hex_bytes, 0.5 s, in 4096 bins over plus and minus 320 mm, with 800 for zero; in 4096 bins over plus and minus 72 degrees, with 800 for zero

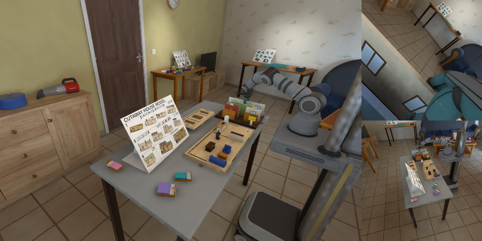R 564 580 1434, 0 100 0, 58 0 81, 24, tips 13 21 105, 20 58 105, 5 58 106. Base. Camera 637, 1 46 89, 100 -2 0

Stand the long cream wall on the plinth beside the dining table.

800800800800800800DEE8008378008007D48048007D27FE800800800
